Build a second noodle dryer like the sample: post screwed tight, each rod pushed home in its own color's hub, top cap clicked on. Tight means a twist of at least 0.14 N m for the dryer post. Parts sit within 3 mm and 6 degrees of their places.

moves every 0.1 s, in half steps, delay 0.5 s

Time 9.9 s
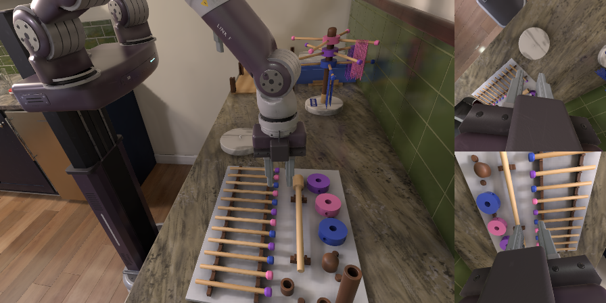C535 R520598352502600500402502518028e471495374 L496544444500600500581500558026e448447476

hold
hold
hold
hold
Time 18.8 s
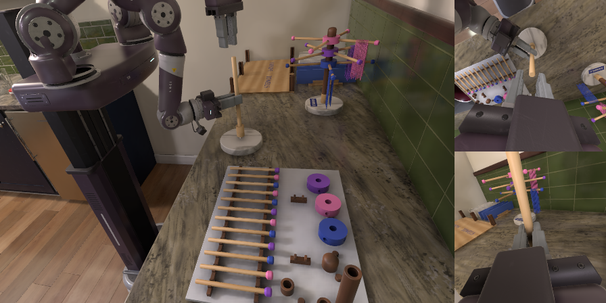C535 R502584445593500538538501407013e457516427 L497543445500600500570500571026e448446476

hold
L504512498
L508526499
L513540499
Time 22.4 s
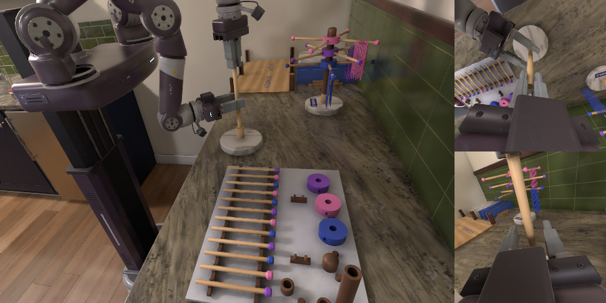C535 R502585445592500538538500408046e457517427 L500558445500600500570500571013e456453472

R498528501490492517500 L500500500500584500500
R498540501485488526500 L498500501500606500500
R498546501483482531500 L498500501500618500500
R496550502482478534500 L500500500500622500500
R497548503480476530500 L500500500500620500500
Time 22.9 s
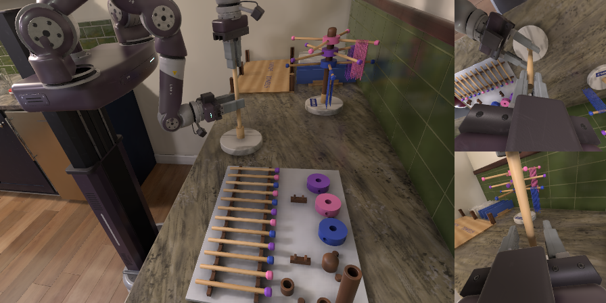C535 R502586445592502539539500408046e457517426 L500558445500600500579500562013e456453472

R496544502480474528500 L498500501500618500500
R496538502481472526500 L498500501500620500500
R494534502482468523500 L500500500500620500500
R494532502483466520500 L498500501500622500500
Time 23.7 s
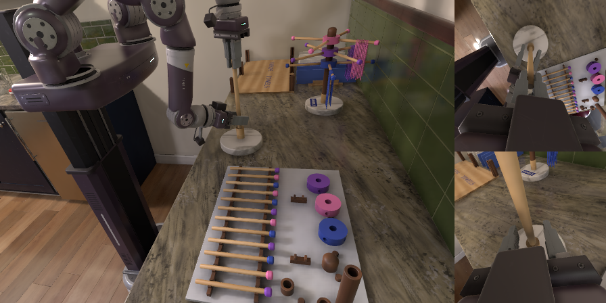C535 R501604446568546557565498424046e465509413 L500558445501600500554499416013e456453472

R496522500484464509500 L498500501501620502500
R496516500486472508500 L498500501501620502500
R498512501492482506500 L498500501500620500500
R498506501494490502500 L498500501500620500500
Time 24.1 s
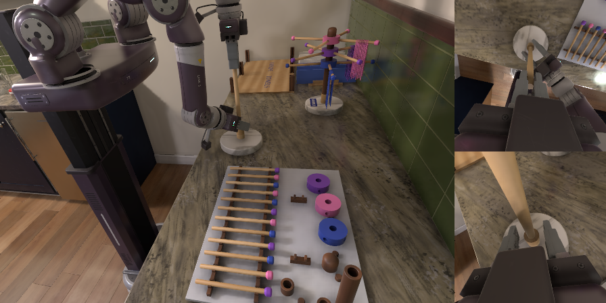C535 R500611446545560566583499444046e468508408 L500558444501600499468500405013e456453472

R498500501 L498500501500620500500
L498500501500622500500
L500500500500620500500
L500500500500620500500
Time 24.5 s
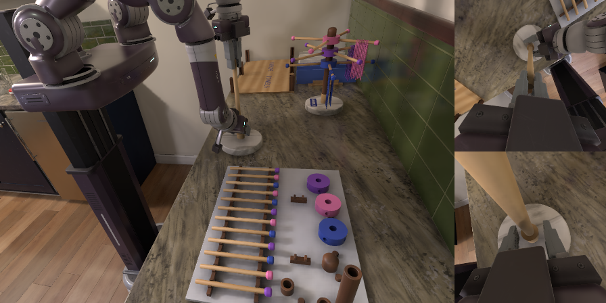C535 R500616446526570567594500465046e471508407 L500558444500600500406500466013e456454472

L499500503500620500500
L499500503500620500500
L500500500500618500500
L500500500500606500500
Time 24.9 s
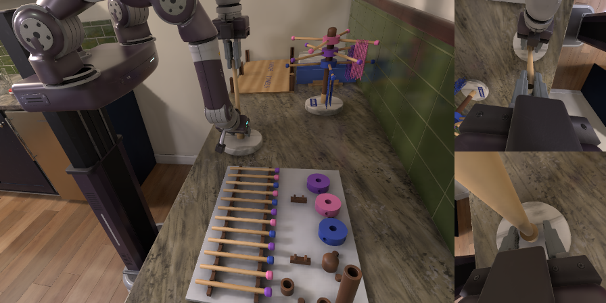C535 R500616446523571567595500467046e471508407 L500558444500600500414500551013e456454472

L498500501500584500500
L498500501500550500500
L500500500500520500513
hold
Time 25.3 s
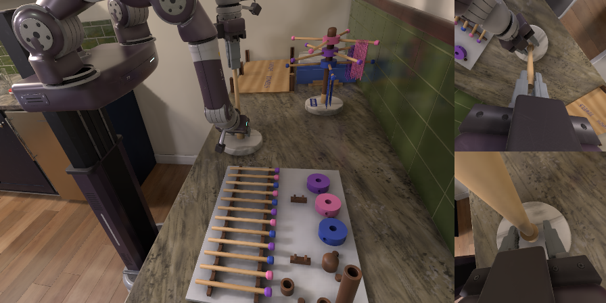C535 R500616446523571567595500467046e472508407 L500558445500600500485500599013e456454472

hold
hold
hold
hold
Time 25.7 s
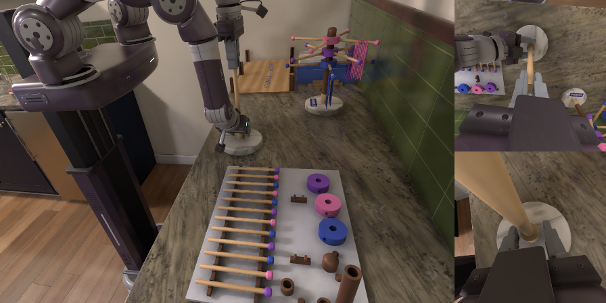C535 R500616446523571567595500467046e472508407 L500558445500600500536500593013e456454472

L496498502
L498498501500498500500
L498498501500476500500
L498498501500446500500
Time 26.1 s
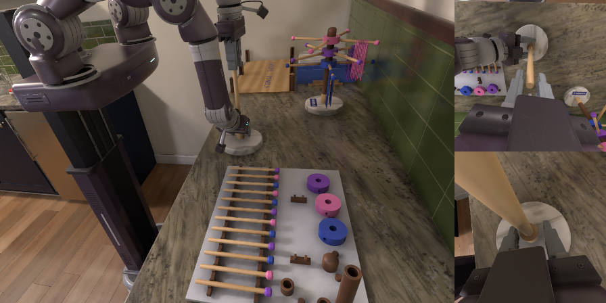C535 R500616446523571567595500467046e471508407 L500559444500600500536500593026e456454472

L496498502500416500500
L496498502499394498500
L498498501501382497500
L498498501500380500500
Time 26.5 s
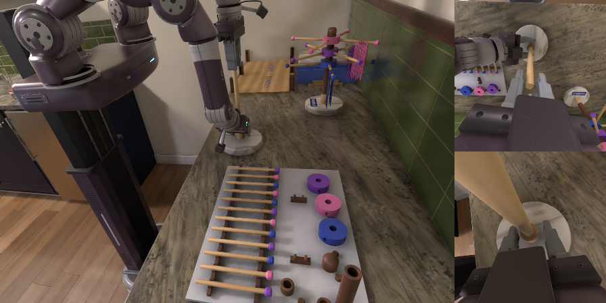C535 R500616446523571567595500467046e471508407 L500558444500600500534500594026e456454472

L498498501500380500500
L498498501500380500500
L497498499500380500500
L498500501500380500500
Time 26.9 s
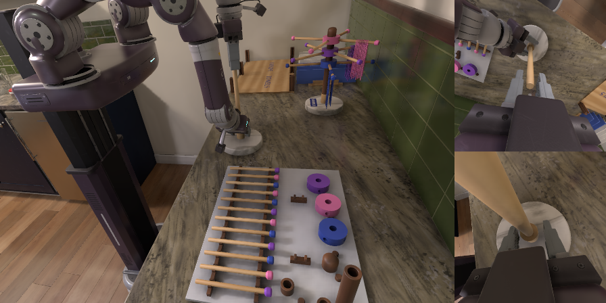C535 R500616446523571567595500467046e471508407 L500558445501600500470501595026e456454472

L496500502500380500500
L496498502500378500500
L498498501502380499500
L498498501502380499500
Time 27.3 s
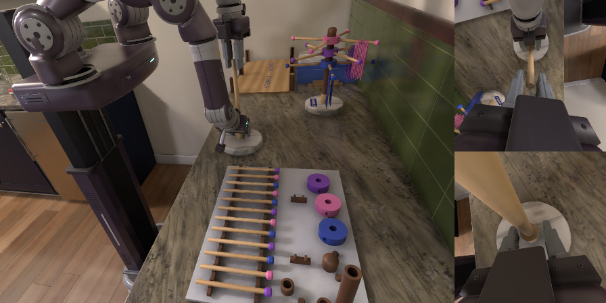C535 R500616446523571567595500467046e471508407 L500558445500600500407501536026e456454472

L498500501500380500500
L498498501499380498500
L496498502499380498500
L496498500499378498500
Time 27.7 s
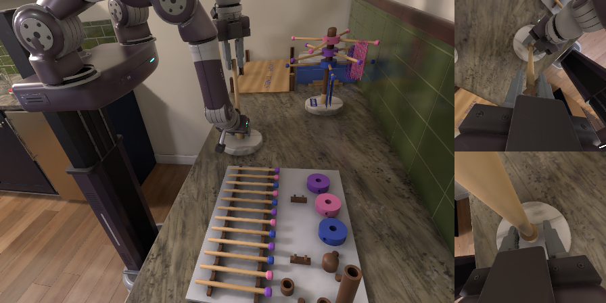C535 R500616446523571567595500467046e471508407 L500558445500600500414500450026e456454472

L497498499500380500500
L498498501500380500500
L498498501499380498500
L498498501499380498500
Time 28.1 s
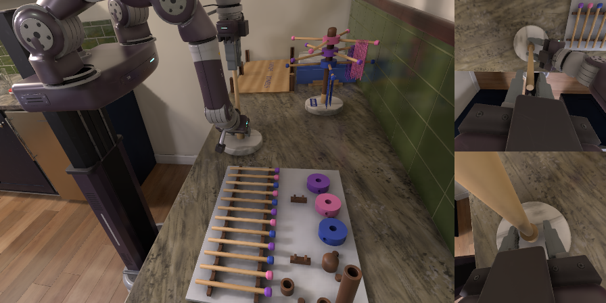C535 R500616446523571567595500467046e471508407 L500558445501600500484500401026e456454472

L498498501500380500500
L498498501500380500500
L496500502499380498500
L496500502499382498500
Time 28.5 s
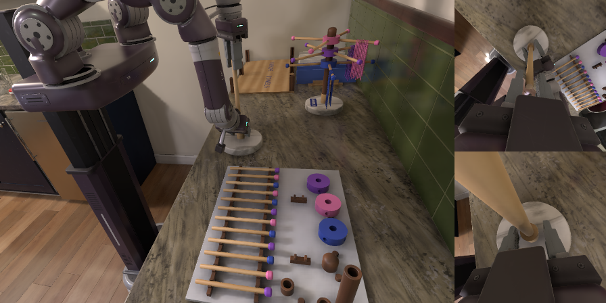C535 R500616446523571567595500467046e471508407 L500558445500600500567500426026e456454472

L496498502500396500500
L498498501500418500500
L498498501502450499500
L498498501502480499500
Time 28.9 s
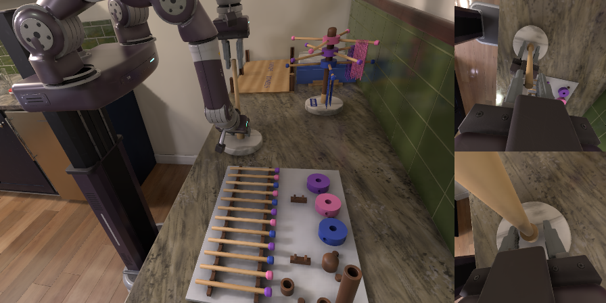C535 R500616446523571567595500467046e471508407 L500558444500600500600500506026e456454472

hold
hold
L498498501499500498483
hold
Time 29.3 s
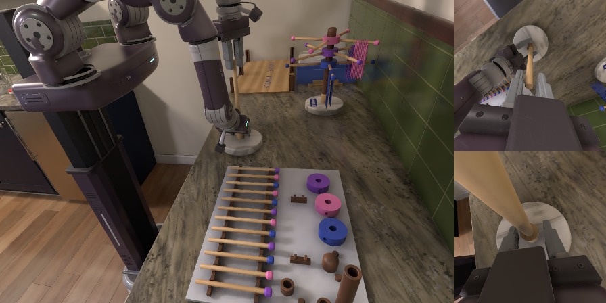C535 R500616446523571567595500467046e471508407 L500558445500600500573500569026e456454472

hold
L498498501
L498498501500512500495
L496498502500540500500
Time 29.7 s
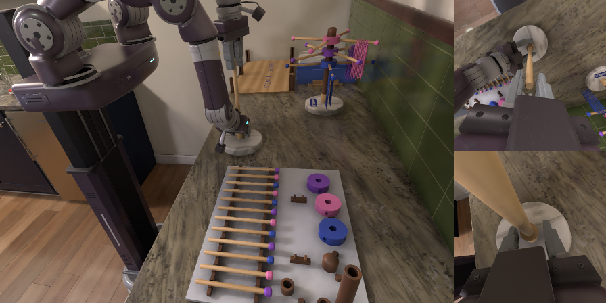C535 R500616446523571567595500467046e471508407 L500558445500600500570500572025e456454472

L496498502500570500500
L498498501500596500500
L498498501500612500500
L498498501500620500500
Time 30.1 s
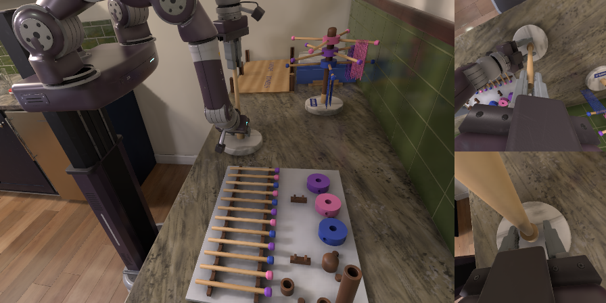C535 R500616446523571567595500467046e471508407 L500558444501600500570499571013e456454472

L498498501500608500500
L498498501500576500500
L499498503500552500500
L499498503500542500500
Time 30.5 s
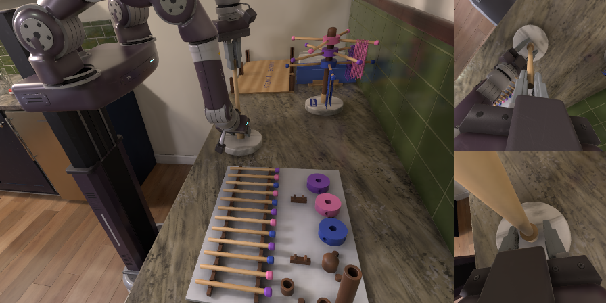C535 R500616446523571567595500467046e471508407 L500558444501600500598499522013e455454472

L498498501500540500500
L498498501502538499500
L498498501500552500500
L498498501500582500500
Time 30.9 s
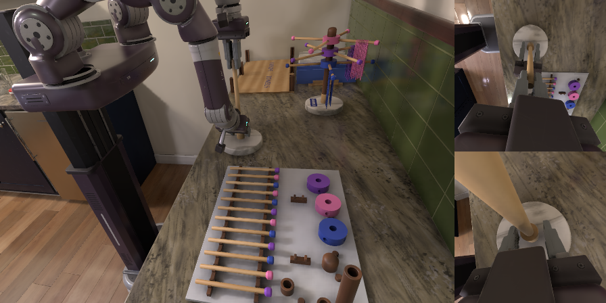C535 R500616446523571567595500467046e471508407 L500558444501600499589499455013e455454472

L498498501500608500500
L498498501500618500500
L500498500500622500500
L500498500500620500500
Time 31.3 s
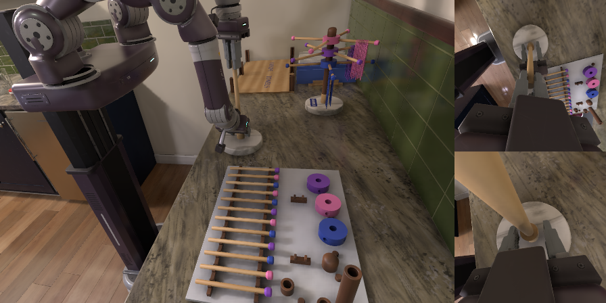C535 R500616446523571567595500467046e471508407 L500558444501600500572499430013e455454472

L498498501502620499500
L498498501502620499500
L500498500500620500500
L498498501500620500500
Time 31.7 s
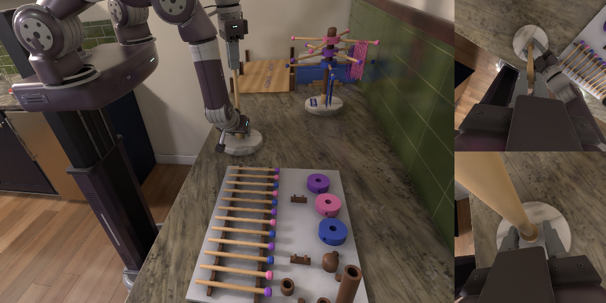C535 R500616446523571567595500467046e471508407 L500558444501600499500499400013e455454472

L498498501500620500500
L498498501500620500500
L497498499500620500500
L497498499500620500500
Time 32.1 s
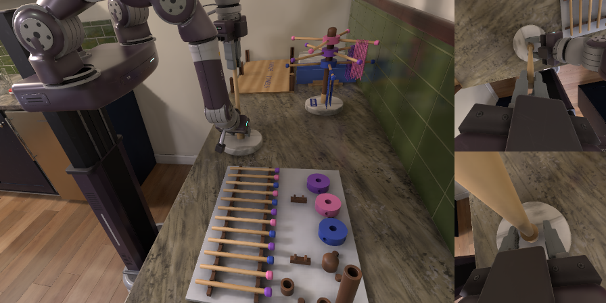C535 R500616446523571567595500467046e471508407 L500558445500600500423500437013e455455472

L497498499500620500500
L497498499500620500500
L497498499500620500500
L497498499500620500500
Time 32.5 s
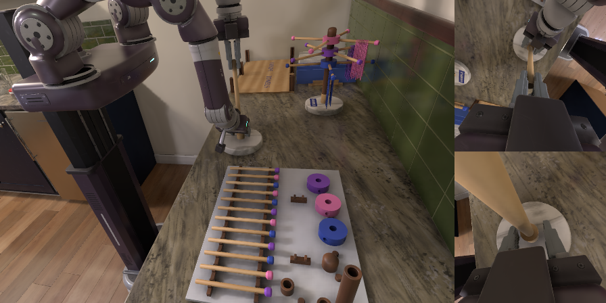C535 R500616446523571567595500467046e471508407 L500559445500600499402500520013e455455472

L497498499500614500500
L498498501499594498500
L496498502499568498500
L496498502500536500500
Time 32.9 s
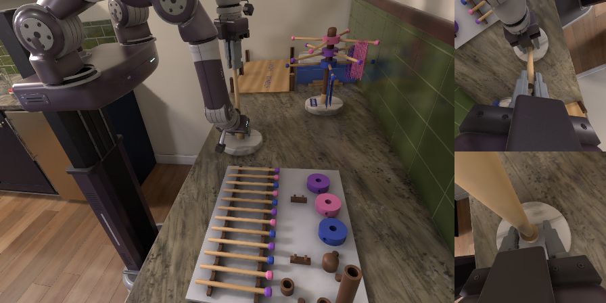C535 R500616446523571567595500467046e471508407 L500559445500600500454500589013e456455472

L498498501500510500513
hold
hold
hold
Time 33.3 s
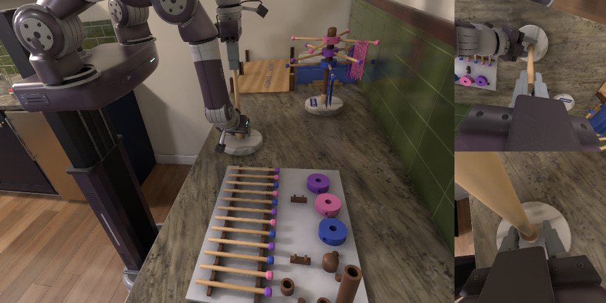C535 R500616446523571567595500467046e471508407 L500559444501600500528500596013e455455472

hold
hold
hold
hold
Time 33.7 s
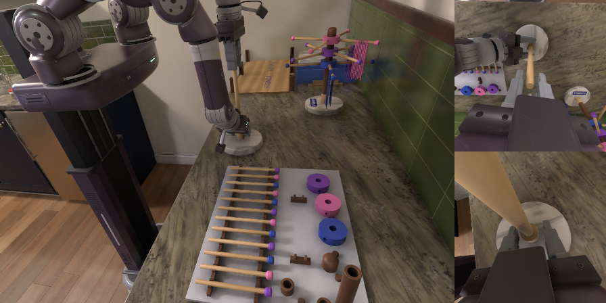C535 R500616446523571567595500467046e471508407 L500559445501600500537500593026e455455472

L496498500
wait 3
L498498501500470500500
L498498501500438500500
L498500501500410500500
L498500501500390500500
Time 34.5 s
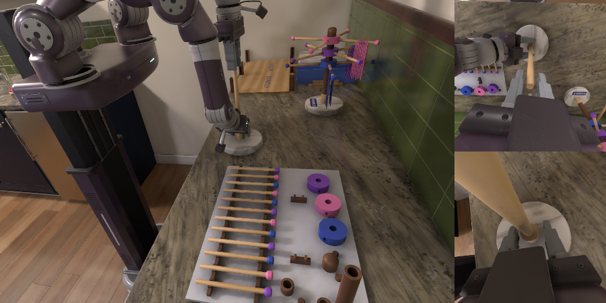C535 R500616446523571567595500467046e471508407 L500559444501600500537500593026e455455472

L497498499500380500500
L496498500500380500500
L496498502500380500500
L498498501500380500500
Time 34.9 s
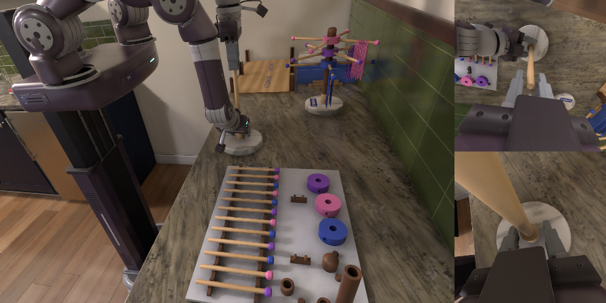C535 R500616446523571567595500467046e471508407 L500559444500600500498500600026e455455472

L498498501500380500500
L498500501500380500500
L498500501500380500500
L496498502500380500500
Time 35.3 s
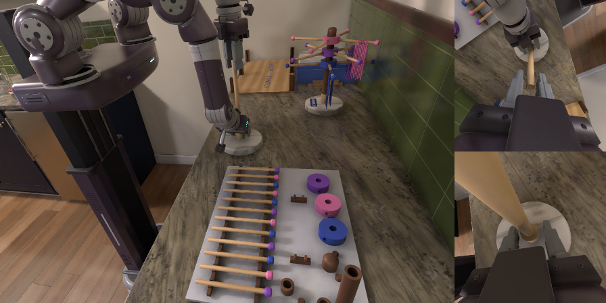C535 R500616446523571567595500467046e471508407 L500559444500600499421501561026e455455472

L496498502500380500500
L498498501500380500500
L498498501500380500500
L498498501500380500500
